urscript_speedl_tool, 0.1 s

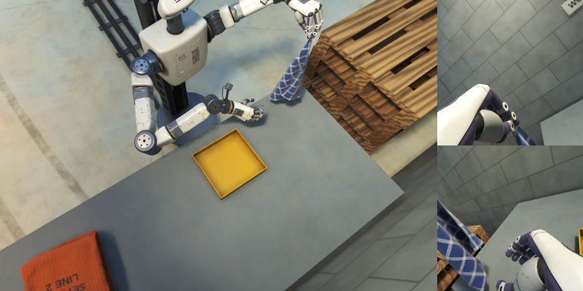R 193 1038 664, 63 47 62, 70 0 -71, 42, tips 15 18 124, 21 75 126, 4 75 125, -13 75 121, -28 79 109. L 345 713 755, 40 78 -48, -50 62 61, 0, tips 11 -45 123, 21 -45 124, 4 -49 127, -13 -47 122, -27 -49 109. Base. Camera 2006, 2 91 40, 100 -2 0

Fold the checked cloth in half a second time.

speedl(in_tool([0.052, 0.011, 0.047, -0.42, -0.01, 0.22]), a=5) # right
rq_move(160) # right
set_thumb([0.000, 0.013, 0.000]) # right
set_index([0.000, 0.000, 0.000]) # right
set_middle([0.000, 0.000, 0.000]) # right
set_ring([0.000, -0.012, 0.000]) # right
set_little([0.000, -0.016, 0.000]) # right
speedl(in_tool([0.000, 0.000, 0.000, 0.00, 0.00, 0.00]), a=5) # left
rq_move(255) # left
set_thumb([0.000, 0.000, 0.000]) # left
set_index([0.000, 0.000, 0.000]) # left
set_middle([0.000, 0.000, 0.000]) # left
set_ring([0.000, 0.000, 0.000]) # left
set_little([0.000, 0.000, 0.000]) # left
set_base([0.000, 0.000, 0.00])
